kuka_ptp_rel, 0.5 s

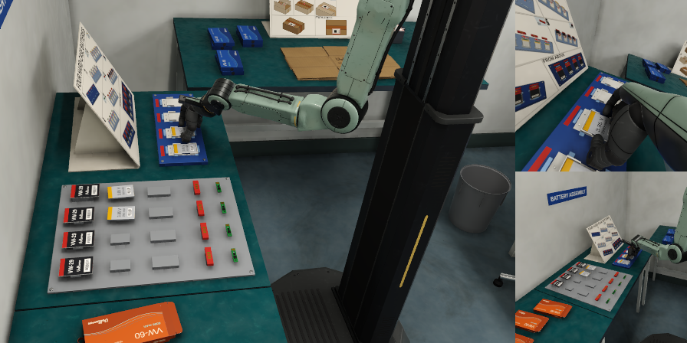R joints 37 -1 87 -27 -50 71, 471 -355 8, 34 -4 -94, -1 -100 4, 29, tips 22 23 129, 22 90 131, 8 52 88, -13 49 77. Torso joints 771. Base. Camera 628 1054 911, -23 -77 -59, -97 21 9

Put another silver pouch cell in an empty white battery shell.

PTP_REL {A1 -0.07, A2 -0.23, A3 1.84, A4 0.55, A5 -1.46, A6 -0.85}
GRIP(29.8)
SET_thumb({thumb_x -0.5, thumb_y -1.0, thumb_z 1.0})
SET_index({index_x -0.5, index_y 1.0, index_z 1.0})
SET_middle({middle_x 0.0, middle_y -0.1, middle_z 1.4})
SET_ring({ring_x 0.0, ring_y 0.0, ring_z 1.2})
